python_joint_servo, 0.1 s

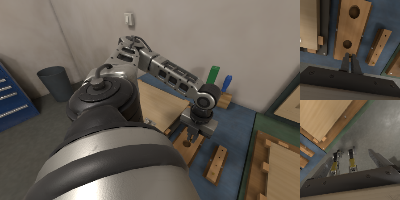R joints 100 47 -85 118 -78 98 -108, 370 -162 1049, 0 0 -100, 0 -100 0, 110. L joints 95 78 -114 131 78 -75 87, 308 292 888, 0 0 -100, 53 -85 0, 8. Torso joints 421. Base. Head 72 39. Camera 66 82 1305, 24 74 -63, 95 -31 0
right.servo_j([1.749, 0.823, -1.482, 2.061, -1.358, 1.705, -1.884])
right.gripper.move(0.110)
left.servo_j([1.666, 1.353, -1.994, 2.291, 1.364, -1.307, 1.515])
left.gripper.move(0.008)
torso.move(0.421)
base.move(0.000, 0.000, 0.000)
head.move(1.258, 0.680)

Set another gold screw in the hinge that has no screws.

left.servo_j([1.662, 1.577, -1.990, 2.328, 1.340, -1.336, 1.334])
left.gripper.move(0.000)
head.move(1.256, 0.680)
